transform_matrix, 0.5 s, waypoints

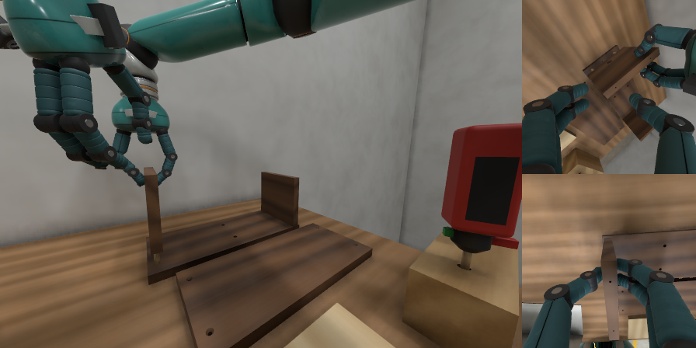R 577 -61 148, -4 -1 -100, -2 -100 1, 9, tips 0 -12 145, 12 14 146, -12 14 146. L 464 -38 210, 35 -25 -90, 73 -53 43, 54, tips 0 36 146, 12 -35 147, -12 -35 147. Base. Camera 174 -52 202, 82 -56 -14, -57 -83 0
right matrix: 0.999 -0.021 -0.043 0.577 -0.021 -1.000 -0.009 -0.061 -0.043 0.010 -0.999 0.148; gripper: 0.009; thumb: 0.000 -0.012 0.145; index: 0.012 0.014 0.146; middle: -0.012 0.014 0.146
left matrix: 0.585 0.733 0.347 0.464 0.811 -0.529 -0.250 -0.038 0.000 0.428 -0.904 0.210; gripper: 0.054; thumb: 0.000 0.036 0.146; index: 0.012 -0.035 0.147; middle: -0.012 -0.035 0.147
base: 0.000 0.000 0.000

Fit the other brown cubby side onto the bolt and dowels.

right matrix: 0.999 -0.021 -0.048 0.576 -0.021 -1.000 -0.016 -0.060 -0.048 0.017 -0.999 0.137; gripper: 0.000; thumb: 0.000 0.021 0.123; index: 0.012 -0.015 0.132; middle: -0.012 -0.014 0.131
left thumb: 0.000 0.037 0.146
